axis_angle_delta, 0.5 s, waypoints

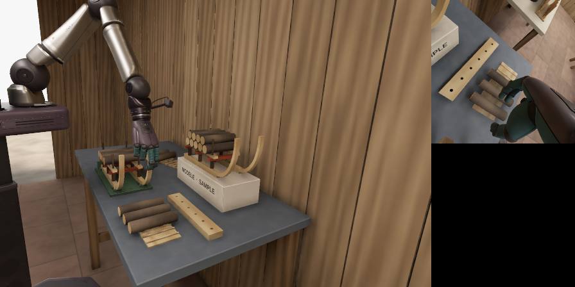R 248 -399 184, 9 33 -94, -27 -90 -34, 48, tips 15 15 124, 24 78 126, 6 78 125, -10 40 66, -21 40 59. Base. Camera -265 -1095 465, 76 60 -24, 63 -77 4

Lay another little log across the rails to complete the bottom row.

position: -3.7 -10.0 -7.0; rotation: -0.97 0.25 0.01 11.8; gripper: 4.8; thumb: 0.0 0.0 0.0; index: 0.0 0.1 0.0; middle: 0.0 0.1 0.1; little: -0.1 0.0 -0.1
